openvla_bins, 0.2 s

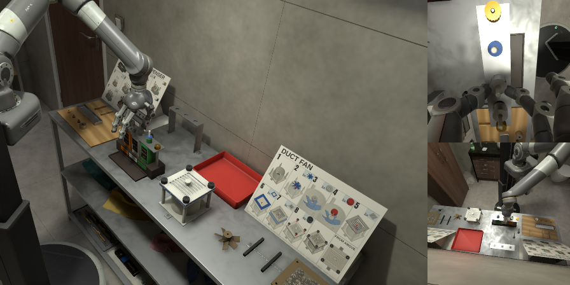R -317 -68 1418, -13 81 57, -78 27 -56, 21, tips 0 -25 175, 30 94 176, 0 20 177, -30 95 176. Base. Camera 978, 13 -81 -57

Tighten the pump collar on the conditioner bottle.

128 128 128 127 135 133 10 128 128 128 128 128 128 128 129 129 128 127 129 128 128 128
